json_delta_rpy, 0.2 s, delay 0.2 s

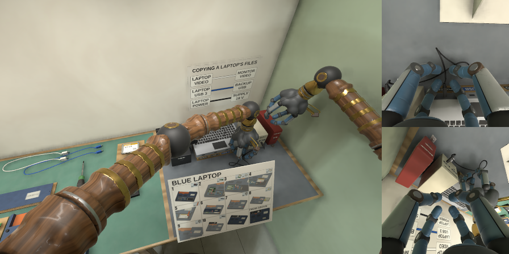R 757 -405 249, 21 36 -91, -29 91 30, 30, tips 0 -24 179, 24 0 178, 0 25 179, -25 0 178. L 662 -279 57, -17 -4 -98, -84 53 12, 32, tips 0 26 179, 26 0 179, 0 -26 179, -28 0 178. Base. Camera 118 -5 864, 68 0 -73, 0 -100 0

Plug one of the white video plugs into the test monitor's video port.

{"left": {"position": {"x": -0.7, "y": 0.2, "z": 0.3}, "ring": {"ring_x": 0.9, "ring_y": 0.4, "ring_z": 0.1}}}
